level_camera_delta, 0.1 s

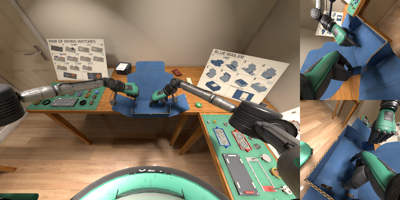R 49 551 428, 2 100 1, -100 2 6, 52, tips 15 1 124, 15 92 126, 6 44 74, -10 40 66, -21 39 59. L -106 497 470, -1 91 40, -99 4 -11, 0, tips 15 -42 123, 17 -53 125, 6 -45 63, -10 -43 56, -22 -42 51. Base. Head 0 48. Camera 1449, 0 75 66, 100 0 0

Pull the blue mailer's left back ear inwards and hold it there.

R504512500499501496499t500500500i500499500m500500500r500500500l500500500 L516514486500485494500t504472486i506526485m500500500r500500500l500500500
